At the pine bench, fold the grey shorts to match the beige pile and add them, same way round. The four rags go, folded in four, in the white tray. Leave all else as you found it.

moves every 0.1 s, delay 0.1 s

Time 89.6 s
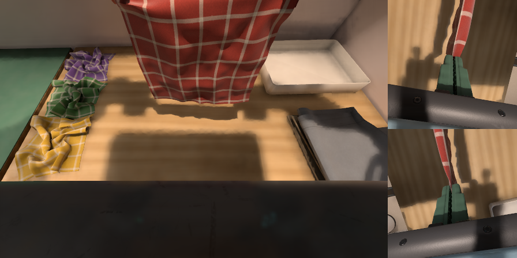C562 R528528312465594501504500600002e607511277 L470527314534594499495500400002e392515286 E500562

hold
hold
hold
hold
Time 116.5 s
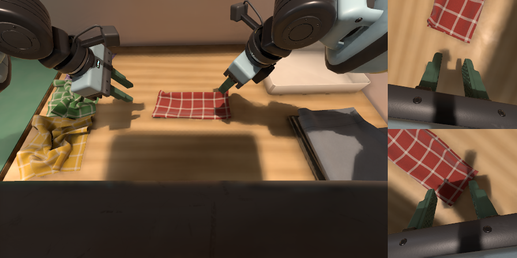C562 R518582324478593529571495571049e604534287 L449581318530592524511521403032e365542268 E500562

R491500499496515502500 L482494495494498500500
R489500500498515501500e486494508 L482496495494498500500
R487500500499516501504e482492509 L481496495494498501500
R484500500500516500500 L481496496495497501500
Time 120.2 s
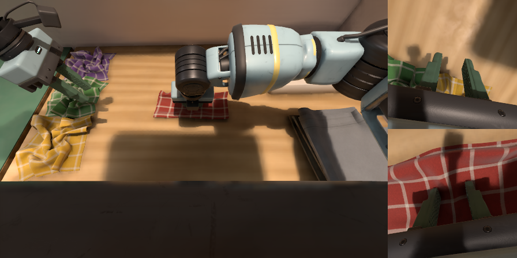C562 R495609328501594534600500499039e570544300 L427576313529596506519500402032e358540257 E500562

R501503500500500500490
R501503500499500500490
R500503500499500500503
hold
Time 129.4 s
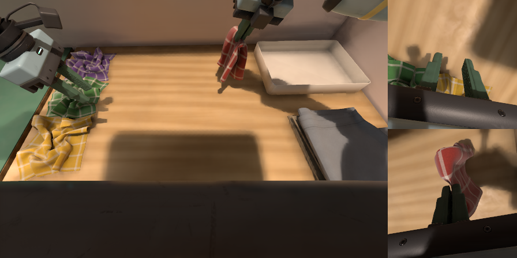C562 R529569356483592536598518501003e599530289 L427577313529595506519500402032e358540256 E500562

R528509515501500510500e521513488
R528510514501500508500e518510489 Le500499499
R529509514500500507500
R528509513500500507500
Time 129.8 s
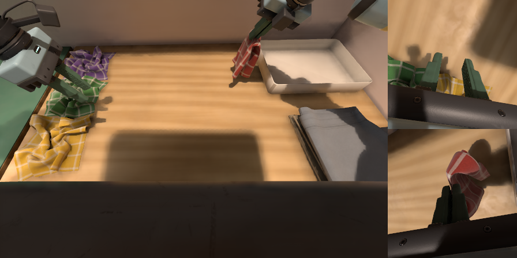C562 R541573362470588537595532501003e608536284 L427576313529596505519500402032e358540256 E500562

R529514512500500506500
R529512511501500506500
R530513509500500506500
R530512507500500506500
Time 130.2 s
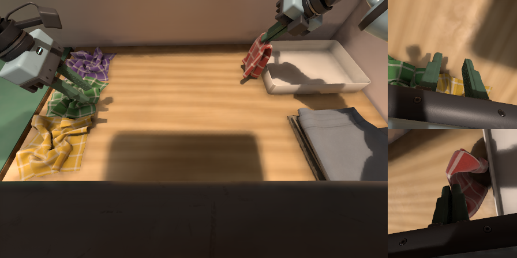C562 R555579368460584537591542502003e613543280 L427577313529595506519500402032e358540256 E500562

R530512505500500506500
R531513502e510506490
R532513501e509503491
R532512501
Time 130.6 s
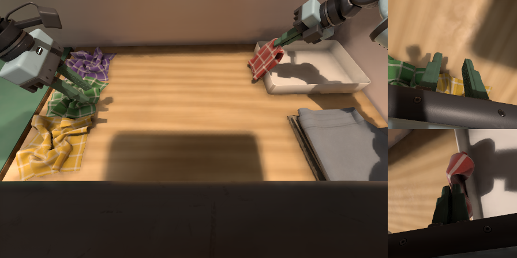C562 R566584369455582536588548502003e616546277 L427577313529595506519500402032e358540256 E500562

R532514500
R532513500
R532513500
R532513500
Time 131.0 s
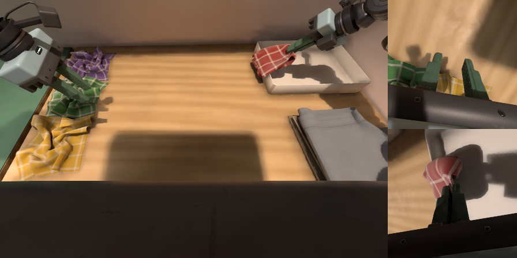C562 R582590369455582536588548502003e620549273 L427576313529595506519500402032e358540256 E500562

R533513500500500498500
R533513500500501497500
R533513500500501496500e501501499
R533513500500500496500e500499500
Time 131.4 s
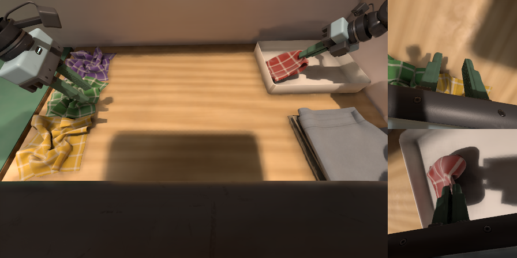C562 R596595369457583536589545501003e620551272 L427576313529596506519500402032e358540256 E500562

R533512500501500495500e500500501
R534512501501500493500e498501503
R535512501500500491500e496500503
R535512500500500490500e497499504
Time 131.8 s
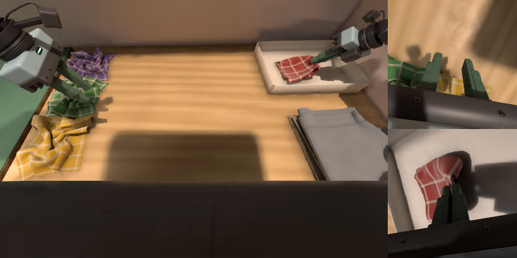C562 R609600369463585537592539502003e620551273 L427577313529595506519500402032e358540256 E500562

R533510500500501491500
R520505500500501494500
R507502500
hold
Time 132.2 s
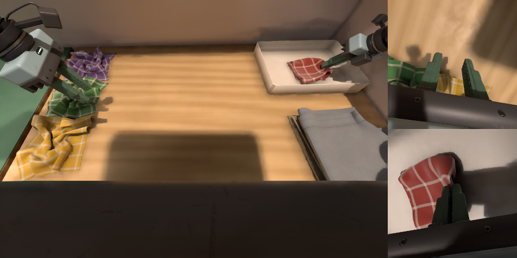C562 R622604369473589536596528501003e619551274 L427577313529596505519500402032e358540256 E500562

hold
R501500500500500499510
R501499500500500497517
R501498500500500497500
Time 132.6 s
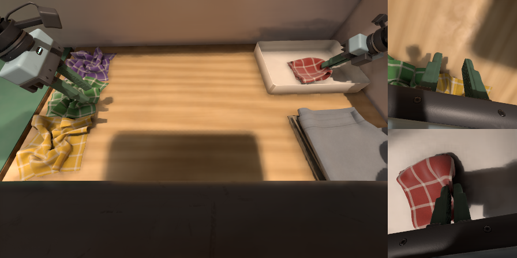C562 R622604369475590536597526501019e619550274 L427577313529596506519500402032e358540256 E500562

R502499500500500497510
R502499500500500496500
R502496500500500496500
R501482496500500494500
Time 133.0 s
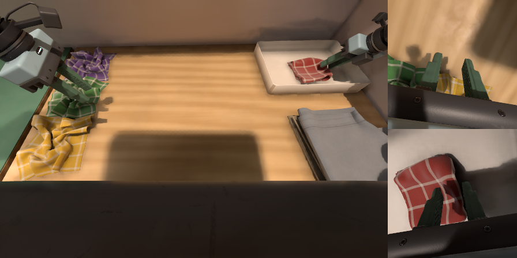C562 R623603369480591537598521501030e620549273 L427577313529596505519500402032e358540256 E500562

R500467491500500492503
R497460487500500492500
R493461484500500493500
R486465483500500495500e512482484
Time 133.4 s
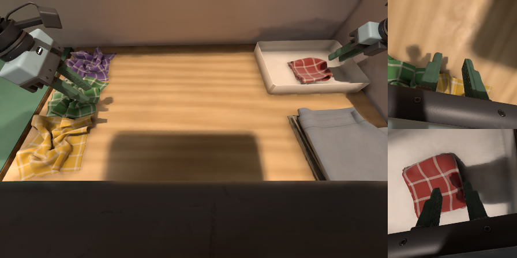C562 R623592366489592537599511501033e624544269 L427577313529595506519500402032e358540256 E500562

R480468482500500497500e510485486
R476471481500499497500
R473474480499499497500
R471478479499500497500
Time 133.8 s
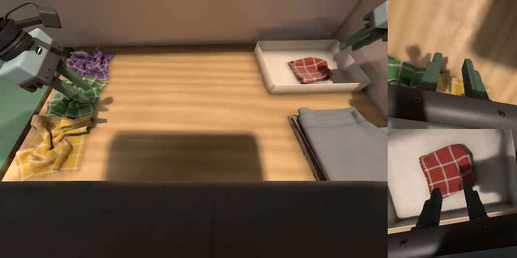C562 R615577358495593538600505502033e628538262 L427576313529596505519500402032e358540256 E500562

R468482478499500498500
R467488477499497498500
R469494477499495498500
R480498485
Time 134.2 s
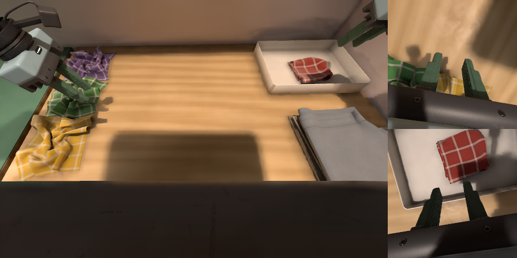C562 R600569348498593537600500504033e631536258 L427576313529595505519500402032e358540256 E500562

R493500495
hold
hold
hold
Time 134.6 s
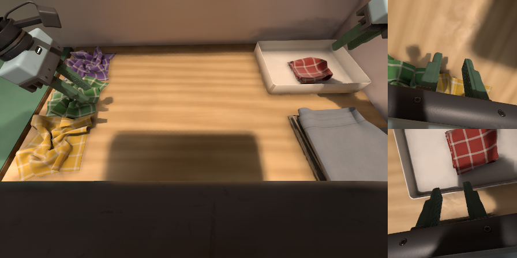C562 R596569345498593536600500506033e631536258 L427576313529596505519500402032e358540256 E500562

hold
R485500489500494499500
R469501479499487499497e503497496
R463501474498485499500e502497497
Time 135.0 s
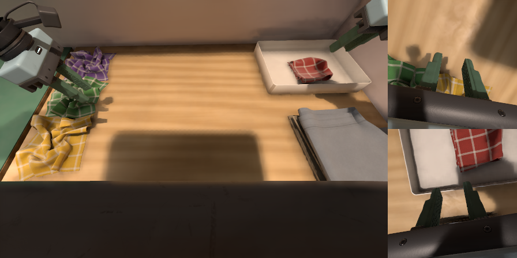C562 R592569342496593536599499512033e631536257 L427576313529596505519500402032e358540256 E500562

R464500474498486499500e499498499
R464501474498486500500e499499501
R463501475498486500500e498498503
R463502475498486500500
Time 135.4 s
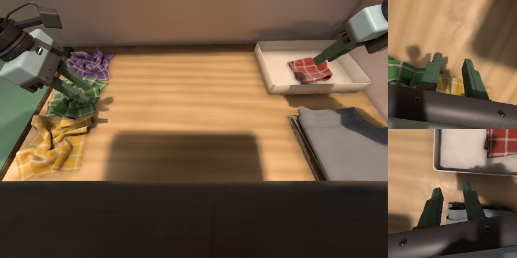C562 R576569331490594532595499533030e631535257 L427577313529596505519500402032e358540256 E500562

R464503474498487499500
R464503475498487499500
R464503475498487500497
R464504475498487500500
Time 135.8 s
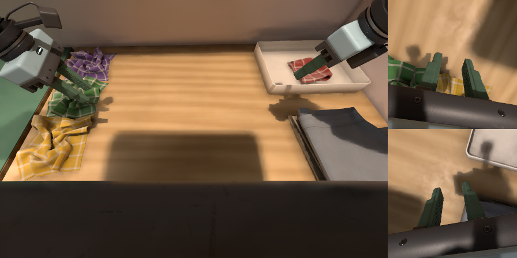C562 R560570320485595527586499551030e630535260 L427577313529596506519500402032e358540256 E500562

R466504477498488500500e491497514
R479503486499493500500e494497509
R493501495e498498501
hold
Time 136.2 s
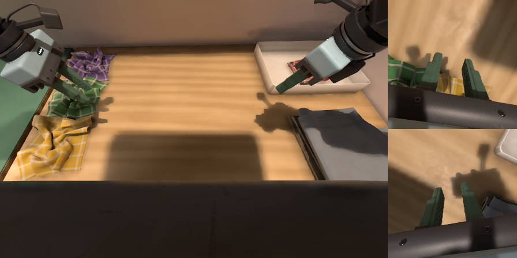C562 R549572313482596523579500562027e626534265 L427577313529595506519500402032e358540256 E500562

hold
hold
hold
B500502501
B499506503
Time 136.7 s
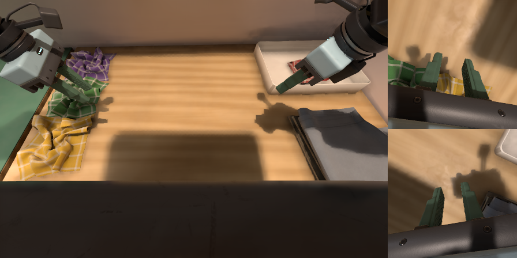C562 R549572313482595523579500562027e626534265 L427577313529596506519500402032e358540256 E500562

B498512506
B497518510
B496524513
B495529515
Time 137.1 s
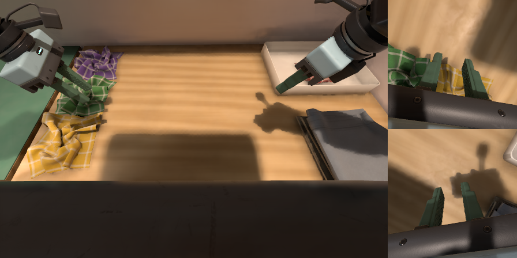C562 R549572313481595523579500562027e628534264 L427577313529596506519500402032e359540257 E500562

B494532517
B494534518
B494535518
B494534518
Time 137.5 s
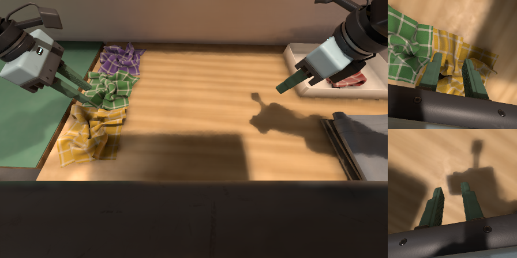C562 R549572313482595523579500562027e626534265 L427577313529596506519500402032e358540256 E500562

B494533518
B494530516
B495526514
B497521511
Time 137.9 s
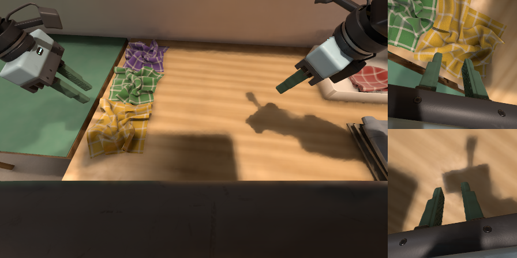C562 R549572313482596523579500562027e627534265 L427577313529595506519500402032e358540257 E500562

B498515508
B498509505
hold
hold
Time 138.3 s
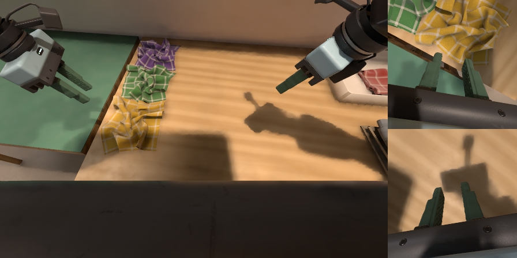C562 R549572313482596523579500562027e627534264 L427577313529595505519500402032e359540257 E500562

hold
hold
hold
hold
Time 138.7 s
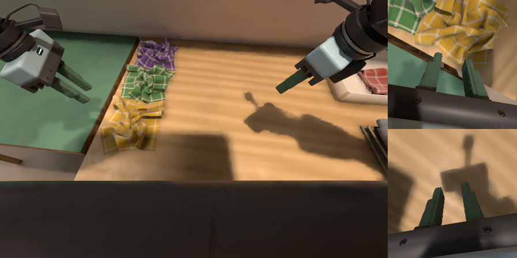C562 R549572313482595523579500562027e626534265 L427577313529596505519500402032e358540256 E500562

hold
R483502497500496500500 L499502495500502500500
R466505494500492500500 L498504490500505501500
R458506492500491500500 L498506488500506501500
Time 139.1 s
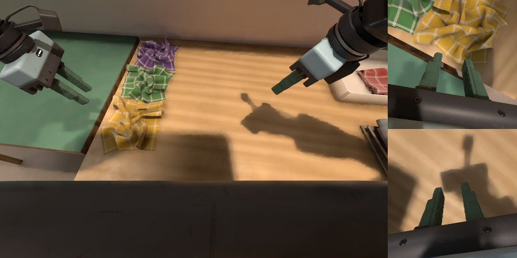C562 R544573312481595523576500565027e625534266 L426577312529596505517500401032e357540256 E500562

R459506492500491500500 L498506489500506501500
R460507491500491500500e473496526 L499506489500506501500
R461508491500491500500 L499507489500506501497
R460508491500491500500 L499508490500506500500
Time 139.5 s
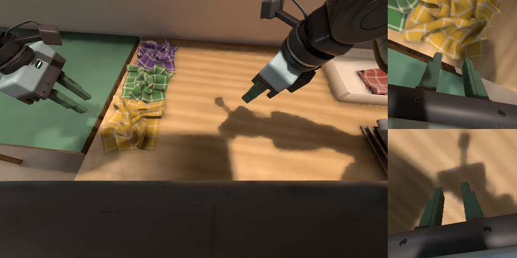C562 R525576308478596520565500576027e612533281 L426581306527596502507500400029e356541253 E500562

R460509490500491500500 L499508490500506500500
R461510490500490500500 L499509491500505501500
R462510489500490500500 L499509491500505501500
R461510489500491501500e466502518 L499510492500506501500
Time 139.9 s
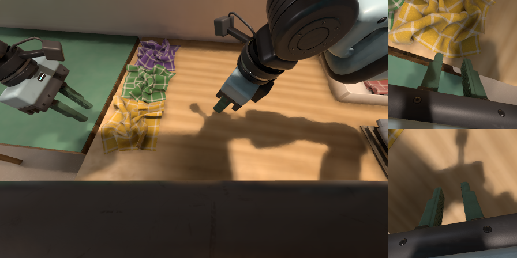C562 R510580304476596516555500583027e602534288 L426584303527596500500500400029e355542251 E500562

R461510489500491501500e465501516 L499510492500506501500
R462510489500490500500 L499510493500506501500
R462509488500490500500 L500510493500506501497
R462511487500490500500 L500512493500505501500
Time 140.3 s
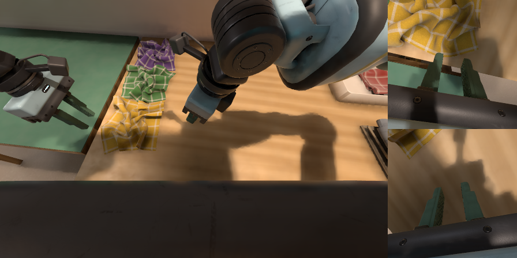C562 R493584299474596513543500590027e587535296 L425588299525597498491500400029e355543249 E500562

R462510486500490501500 L500511494500505500500
R463510485500489501500 L501512495
R464511486500489500500e463503505 L502514495
R465515487500488500500 L503515495
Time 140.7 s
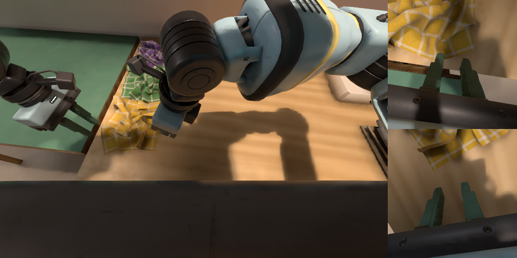C562 R477588293472596508528500596027e571539300 L426594297525597496485500401026e354544248 E500562

R467520489500488500500 L503515495
R475529494500493501500 L504515496
R484532498 L504513497
R493522499 L503508498
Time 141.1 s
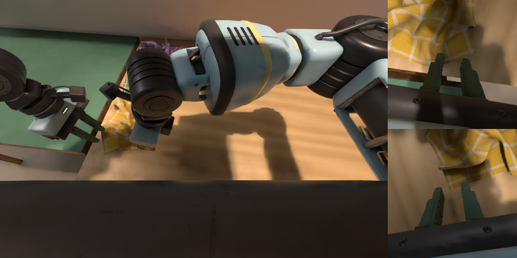C562 R465599290471596504515500599027e557544301 L427600295525597496485500401026e354546248 E500562

R498508500500500500500
hold
hold
R500500500500499500500 L502501498500494500500
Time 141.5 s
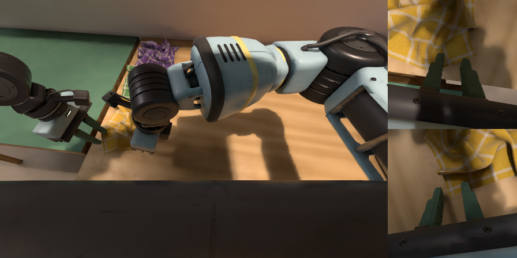C562 R463603289471596504515500599027e555547301 L427602295525597496485500401026e354547248 E500562

R500501500 L503502495500488500500
R501502499500499500500 L504502494500485500500
R501503499500498500500 L505502494500485500500
R501503500500498500500 L504503494500485501500
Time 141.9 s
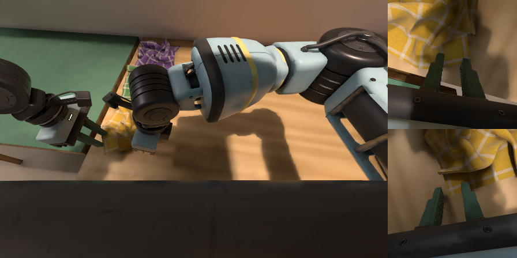C562 R464603289471596504513500599027e556548301 L429602293525597501502500400026e354547247 E500562

R500503500500498500500 L504503493500485500500
R500503499 L504502493500485500500
R500503499500499500500 L504502494500485500500
R501502499500498500500 L504502494500485500500
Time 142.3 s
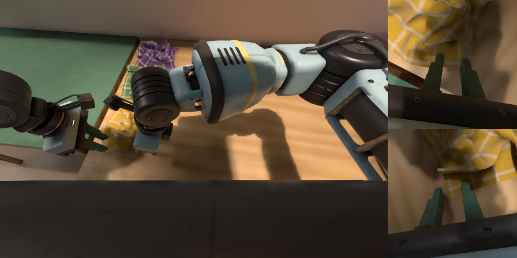C562 R464605289471596503511500599027e556548301 L431604290524597507525500403026e353547245 E500562

R501503500 L504503494499486500500
R500507500 L503506497499492500500
R500511500 L501510499500498500500
R500512500 L500512500
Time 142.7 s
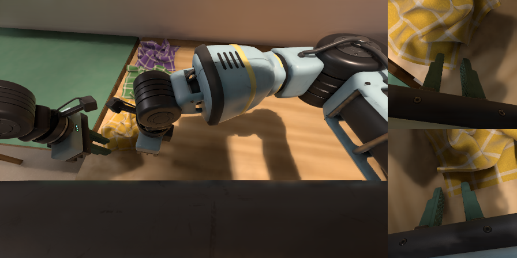C562 R464607289471596502509500600027e556550301 L432606288522597509540500408026e353548245 E500562

R500511500 L500512499500500500500
R500508500e498502500 L500508500
Re499498501 Le500498501
hold
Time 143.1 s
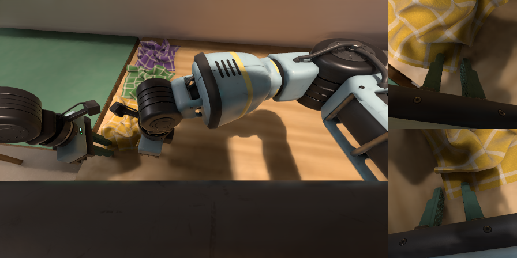C562 R464610289470595503509500600027e556551301 L432608289522597511540501408026e353549245 E500562

hold
hold
R500503500500500500493 L500505499499500500494
hold
hold
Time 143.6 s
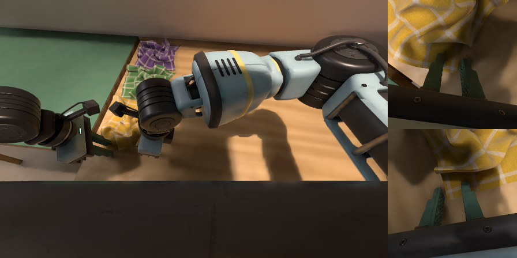C562 R464610289470595503509499600027e556550301 L432608289522597511540501408020e353548245 E500562

R500503499499499499497
hold
R500503500499500500500
hold
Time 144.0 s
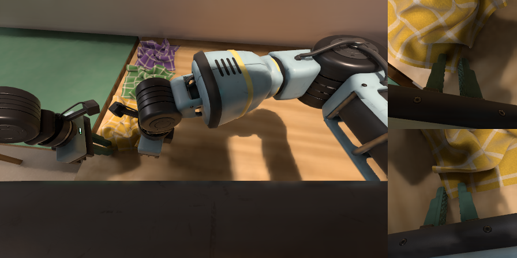C562 R464610289471596503509499600018e556550301 L432608289522597511540501408020e353548245 E500562

R500503499499500500493 L500505499498500499490
L500505499498500499490
L500505498499500500500
hold
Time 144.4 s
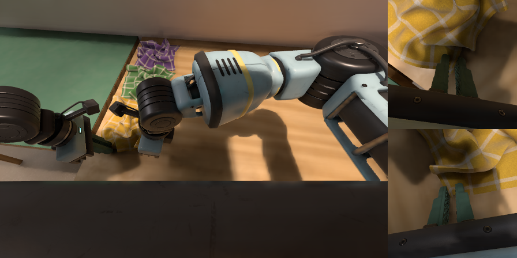C562 R464610289470595503509500600012e556550301 L432608289523597511540501408011e353548245 E500562

R500503500500500499496 L500505498499500500496
L500505498498500500496
R500503499499500500503
L500505498499500500503
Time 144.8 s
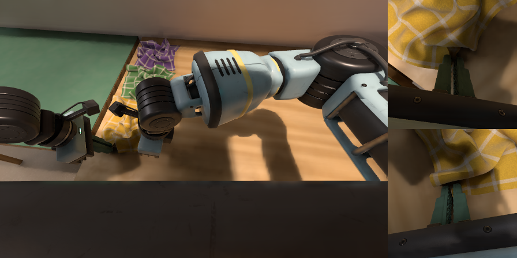C562 R464610289471596503509499600006e556550301 L432608289522597511540501408006e353548245 E500562

hold
hold
R500500500500500500500 L500500500500500500500
hold
